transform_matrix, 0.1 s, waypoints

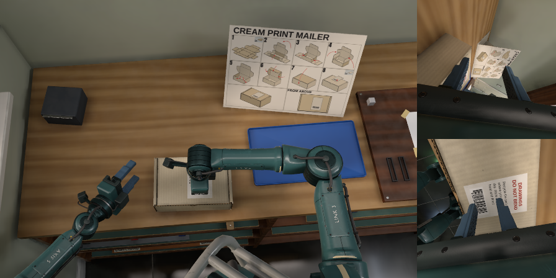R 420 55 116, 1 3 -100, 100 -6 1, 34. L 462 245 147, 76 -57 -30, 35 -3 94, 60. Base. Camera 63 62 1298, 39 -4 -92, -10 -100 0
right matrix: 0.058 0.998 0.008 0.420 0.998 -0.058 0.034 0.055 0.034 0.006 -0.999 0.116; gripper: 0.034
left matrix: 0.547 0.346 0.762 0.462 0.818 -0.027 -0.574 0.245 -0.178 0.938 -0.298 0.147; gripper: 0.060
base: 0.000 0.000 0.000

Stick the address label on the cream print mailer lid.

right matrix: 0.058 0.998 0.018 0.421 0.973 -0.060 0.222 0.052 0.223 0.004 -0.975 0.148; gripper: 0.070
left matrix: 0.545 0.342 0.765 0.461 0.821 -0.031 -0.571 0.243 -0.172 0.939 -0.298 0.147
